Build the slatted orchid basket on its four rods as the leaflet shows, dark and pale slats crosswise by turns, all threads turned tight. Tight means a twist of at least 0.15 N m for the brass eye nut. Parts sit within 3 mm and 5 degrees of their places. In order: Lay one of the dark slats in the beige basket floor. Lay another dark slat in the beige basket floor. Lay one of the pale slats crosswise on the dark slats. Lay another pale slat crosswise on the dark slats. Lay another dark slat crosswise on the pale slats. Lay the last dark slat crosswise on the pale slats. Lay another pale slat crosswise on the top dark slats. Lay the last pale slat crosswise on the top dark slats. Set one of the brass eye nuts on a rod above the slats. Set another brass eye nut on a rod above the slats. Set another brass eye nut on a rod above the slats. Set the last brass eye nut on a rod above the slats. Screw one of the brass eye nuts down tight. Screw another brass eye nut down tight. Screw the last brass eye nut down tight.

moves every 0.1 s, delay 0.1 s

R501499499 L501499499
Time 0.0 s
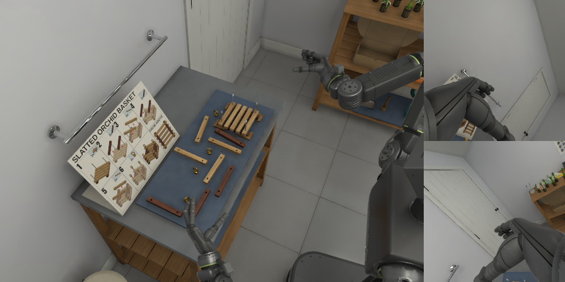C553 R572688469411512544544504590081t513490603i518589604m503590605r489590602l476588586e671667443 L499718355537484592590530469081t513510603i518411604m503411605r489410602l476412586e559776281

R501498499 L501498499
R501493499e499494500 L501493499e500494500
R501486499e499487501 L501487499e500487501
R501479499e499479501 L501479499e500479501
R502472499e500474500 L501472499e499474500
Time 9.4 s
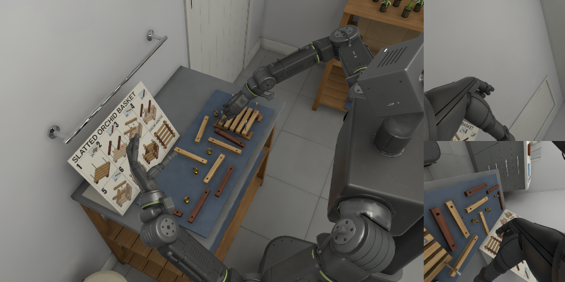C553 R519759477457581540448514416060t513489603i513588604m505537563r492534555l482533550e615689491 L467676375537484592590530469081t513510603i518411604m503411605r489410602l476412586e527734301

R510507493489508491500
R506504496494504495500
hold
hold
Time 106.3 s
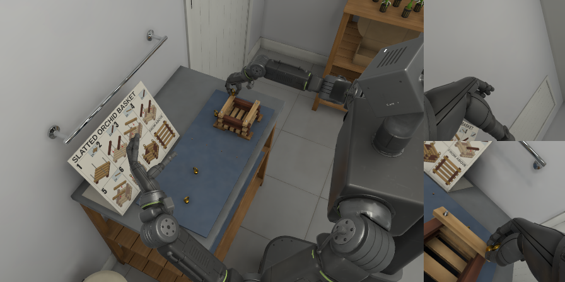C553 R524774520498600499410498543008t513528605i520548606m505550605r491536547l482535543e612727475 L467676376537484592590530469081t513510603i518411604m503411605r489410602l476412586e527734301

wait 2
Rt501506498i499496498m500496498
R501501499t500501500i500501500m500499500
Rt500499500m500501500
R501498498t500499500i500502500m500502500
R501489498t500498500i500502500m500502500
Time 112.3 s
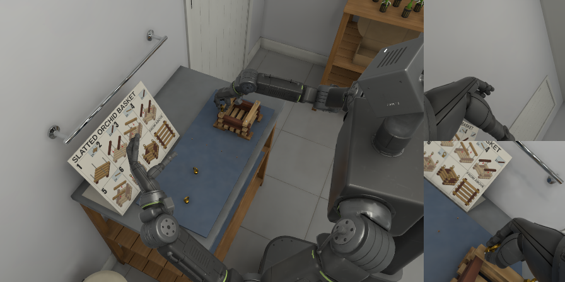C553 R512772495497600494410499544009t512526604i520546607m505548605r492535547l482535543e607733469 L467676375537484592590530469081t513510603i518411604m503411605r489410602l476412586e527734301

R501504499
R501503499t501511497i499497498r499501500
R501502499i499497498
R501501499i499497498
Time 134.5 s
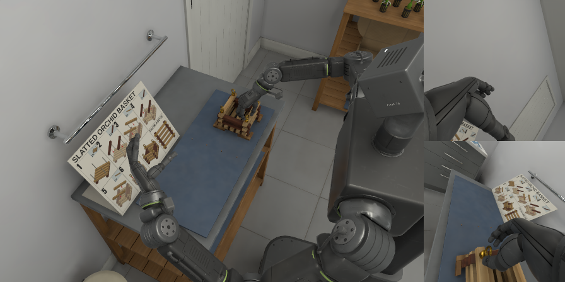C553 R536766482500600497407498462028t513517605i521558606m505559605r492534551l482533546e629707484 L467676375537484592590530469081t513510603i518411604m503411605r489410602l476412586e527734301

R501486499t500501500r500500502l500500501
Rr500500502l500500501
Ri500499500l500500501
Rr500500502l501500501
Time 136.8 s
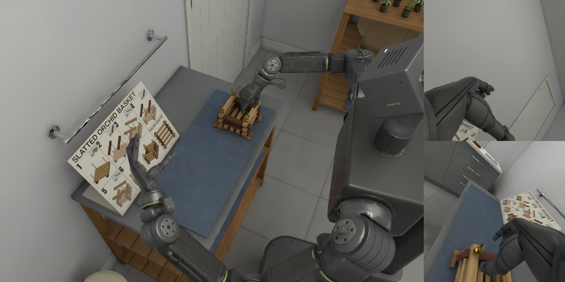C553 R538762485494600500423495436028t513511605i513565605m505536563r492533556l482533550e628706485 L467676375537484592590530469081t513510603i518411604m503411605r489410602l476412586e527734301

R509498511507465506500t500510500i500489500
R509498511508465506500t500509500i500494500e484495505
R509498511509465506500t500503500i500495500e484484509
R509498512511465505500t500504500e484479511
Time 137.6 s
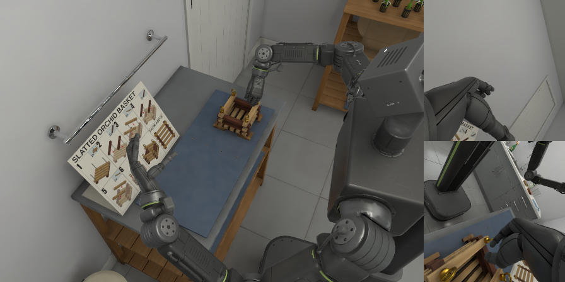C553 R543761493477597509494508400003t513527604i513549605m505536561r492533554l482533549e619701488 L467676376537484592590530469081t513510603i518411604m503411605r489410602l476412586e527734301

R509498512514466503500e490485505
R509498512514466502500e490483505
R509498511515467502500e494484504
R508498511516467502500e495483504
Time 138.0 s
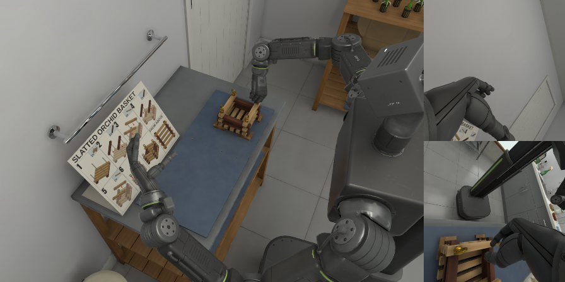C553 R545761499468594514536525410005t513526605i513552605m505537563r492533556l482533550e616694491 L467676376537484592590530469081t513510603i518411604m503411605r489410602l476412586e527734301

R509498511516468501500e497486503
R508498512517468501500e500488502
R509498511517468500500e503491501
R508498511518469500500
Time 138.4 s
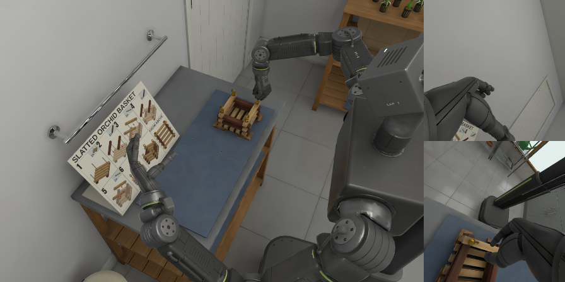C553 R547760502462591518562539432005t513526605i513552605m505537563r492533556l482533550e616690491 L467676376537484592590530469081t513510603i518411604m503411605r489410602l476412586e527734301

R508498510518471500500
R506501508515477500500
R505507505510484500500
R503509502
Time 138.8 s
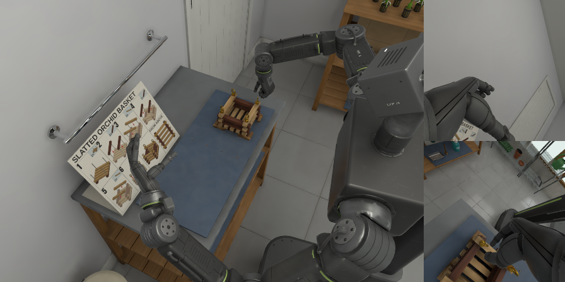C553 R549760506455587521579549463006t513526605i513552605m505537563r492533556l482533550e618687491 L467676375537484592590530469081t513510603i518411604m503411605r489410602l476412586e527734301

R502507500
R501503499501499500500
hold
hold
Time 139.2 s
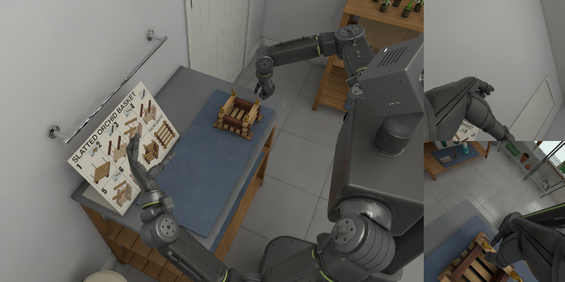C553 R550763507454586521580550468006t513526605i513552605m505537563r492533556l482533550e618688491 L467676376537484592590530469081t513510603i518411604m503411605r489410602l476412586e527734301

R501500499
R501507500500502500500
R501514500500504500500
R501518500
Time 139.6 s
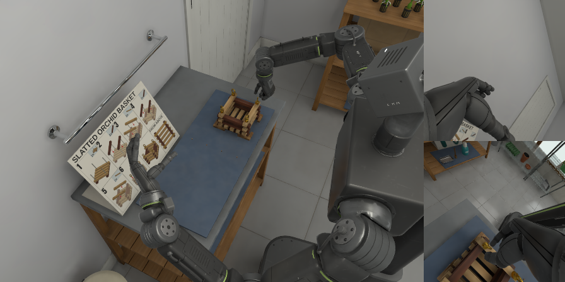C553 R550764507455586522580550468006t513526605i513552605m505537563r492533556l482533550e618688491 L467676375537484592590530469081t513510603i518411604m503411605r489410602l476412586e527734301

R501518499501506501500
R500513498500524502500
R499509496499546503500
R498505495498563503500
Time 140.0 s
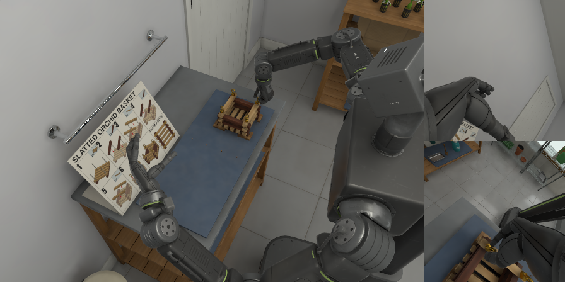C553 R550770507458586529573551456006t513526605i513552605m505537563r492533556l482533550e616691491 L467676376537484592590530469081t513510603i518411604m503411605r489410602l476412586e527734301

R497502495498570503500
R496500496498572503500
R495500498498572503500i499501501
R495499499498572504500i499502501
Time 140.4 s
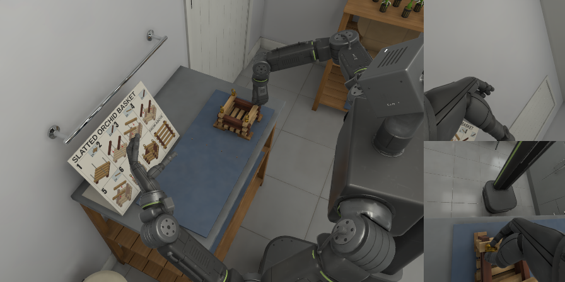C553 R550771507488586550518552416006t512525605i513551605m505537563r492533556l482533551e615692491 L467676375537484592590530469081t513510603i518411604m503411605r489410602l476412586e527734301

R495499500498572504500e500499500
R495500502498572504500t501502500e499496501
R496500503498573504500e500496501
R497500504498573504500t501502499i499503500e504498500
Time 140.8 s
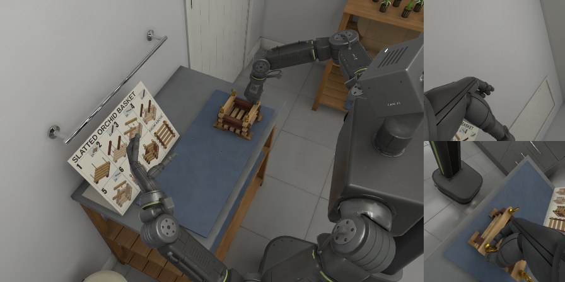C553 R549771507525587542448549430006t512525605i513551605m505537563r492533556l482533551e615692491 L467676375537484592590530469081t513510603i518411604m503411605r489410602l476412586e527734301

R498500504499573504500e505498500
R499499505499572504500
R500499505498572504500
R501499504498572504500i500499500
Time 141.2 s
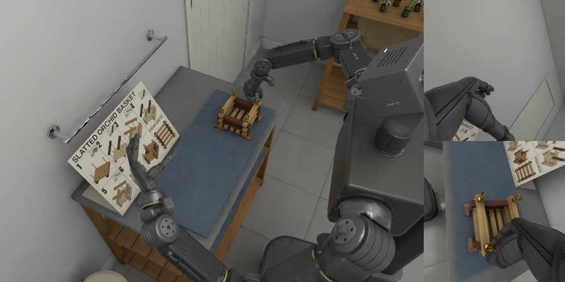C553 R549771507545589510411546492008t512526604i512555606m505537563r492533556l482533551e616691491 L467676376537484592590530469081t513510603i518411604m503411605r489410602l476412586e527734301

R502499504498573504500t501504499i501494498m500500498r500500498l500500498
R503498503499573504500i501493498m500500497
R504499503499571504500r500500497
R504498502499564503500i500496499m500500497l501500498
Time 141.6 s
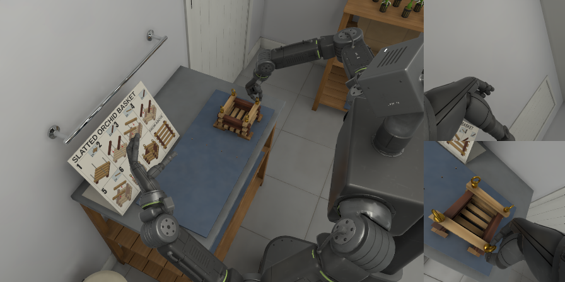C553 R549771508533590473432543560006t512526604i513553605m505537561r492533554l482533549e618690491 L467676376537484592590530469081t513510603i518411604m503411605r489410602l476412586e527734301

R504497501499553503500r500500498
R502489500500530502500
R500481499500504500500
R498478498501473498500
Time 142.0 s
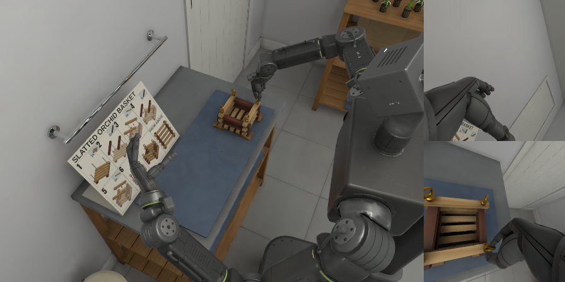C553 R549769508512591460471542586004t512527604i513552605m505537558r492533552l483533547e620689491 L467676376537484592590530469081t513510603i518411604m503411605r489410602l476412586e527734301

R497482496501448497500i500498500m500500499r500501499l500501499
R497489495502432497500t500501500
R497494495502426497500
R498498494502424497500t499497501i499503501m500500505r500500504l500499504
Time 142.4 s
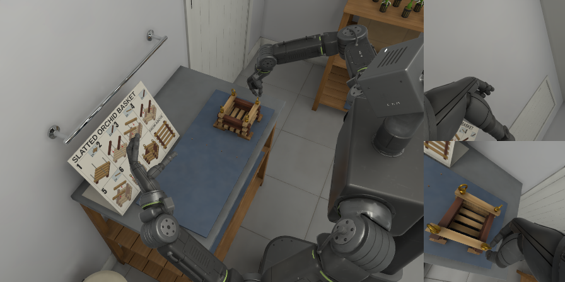C553 R549764507537590479425543550001t513530603i513549605m505537557r492534551l482534546e620688491 L467676376537484592590530469081t513510603i518411604m503411605r489410602l476412586e527734301

R500499494502424496500
R501499494502423497500l500499503
R502499494502423497500e490502501
R503499494502423497500
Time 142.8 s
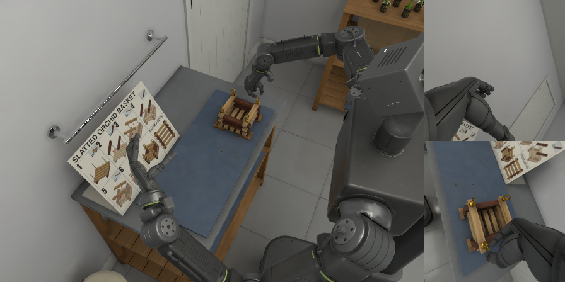C553 R549764507542589518415546476005t512527604i513553606m505537562r492534555l482533550e618689491 L467676376537484592590530469081t513510603i518411604m503411605r489410602l476412586e527734301

R503499495502423496500
R505500495502424496500
R505500496502424496500
R506500497502424496500
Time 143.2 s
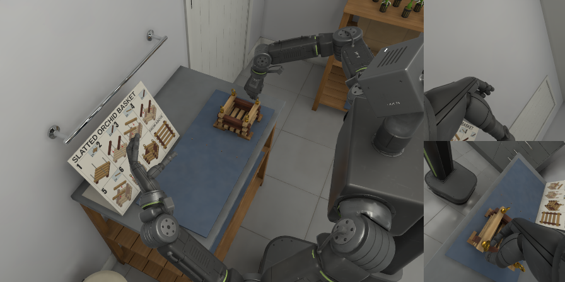C553 R549764507520587546457550425006t512527604i513553606m505537562r492534555l482533550e617689491 L467676376537484592590530469081t513510603i518411604m503411605r489410602l476412586e527734301

R506499499502423496500
R506499500502423496500
R505499501502426496500
R504501501502439497500
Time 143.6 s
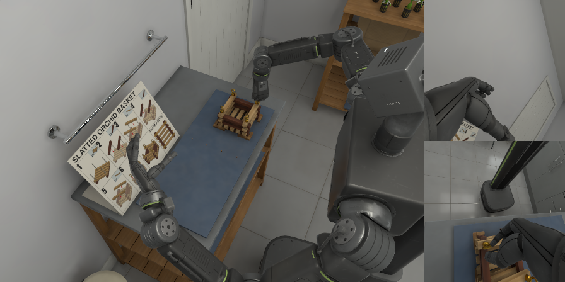C553 R550764507480586548532552421006t512527604i513553606m505537562r492534555l482533550e617690491 L467676376537484592590530469081t513510603i518411604m503411605r489410602l476412586e527734301

R503505501501454498500
R502513500501473499500
R501520499500491499500
R499518498500520501500
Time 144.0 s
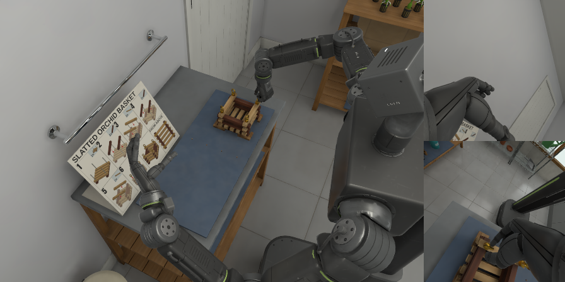C553 R550767507461586533567552447006t512527604i513553606m505537562r492534555l482533550e617690491 L467676375537484592590530469081t513510603i518411604m503411605r489410602l476412586e527734301

R498512497499547502500
R497505496499566503500
R496501496498574504500e495502500
R494501498498576504500i500501500e496501500
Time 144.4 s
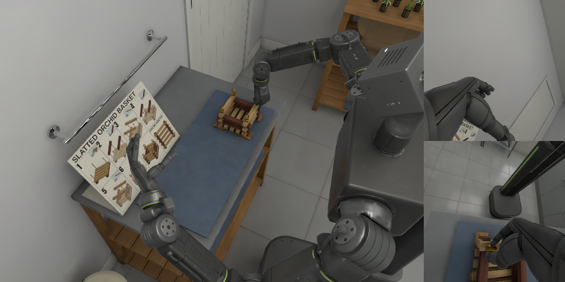C553 R550771507480585548532552421006t512526604i513551605m505537562r492534555l482533550e615693491 L467676375537484592590530469081t513510603i518411604m503411605r489410602l476412586e527734301

R494500500498576504500t501501500
R494500501498576504500t502501500
R495500503498577505500
R496500504498577505500t502502500
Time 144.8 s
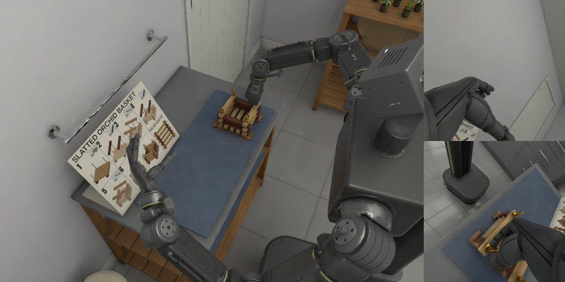C553 R549771507520587546458550424006t512525605i513551605m505537562r492534555l482533550e614693491 L467676375537484592590530469081t513510603i518411604m503411605r489410602l476412586e527734301

R497500505498577505500i499502501
R498500505498576504500
R500500505498576504500i499502501
R501499505499576504500i499501500
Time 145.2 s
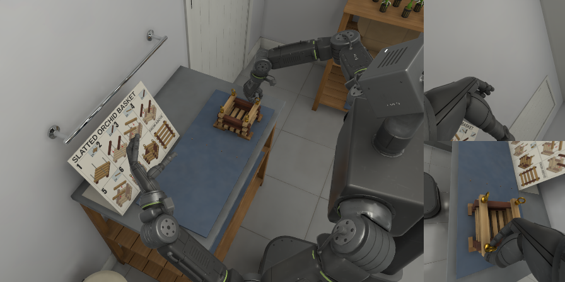C553 R549771507545589508411545494007t513526605i513554606m505537562r492534555l482533550e616692491 L467676375537484592590530469081t513510603i518411604m503411605r489410602l476412586e527734301

R502499505499576504500
R503499504499576504500t501502499
R504499503498575504500t501503499i500498499
R504499502499568504500i500497499
